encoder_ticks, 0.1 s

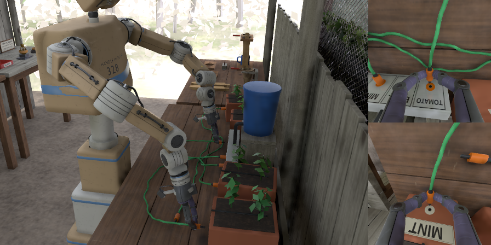R joints 80 40 -124 78 -41 -19 38, 468 -405 56, 30 -16 -94, 1 99 -16, 9, tips 0 -11 145, 0 14 146. L joints 68 23 -99 68 -49 -19 42, 489 206 47, 28 -9 -96, -4 99 -10, 8, tips 0 13 145, 0 -12 146. Torso joints 624. Base. Camera 588 -1269 809, -16 90 -41, 98 17 0
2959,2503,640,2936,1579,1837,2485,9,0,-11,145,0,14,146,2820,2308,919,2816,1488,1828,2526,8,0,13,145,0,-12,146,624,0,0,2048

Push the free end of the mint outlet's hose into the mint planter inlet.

2946,2510,658,2929,1584,1838,2451,0,0,4,138,0,-9,135,2816,2305,915,2807,1502,1836,2509,0,0,-14,131,0,28,119,624,0,0,2048
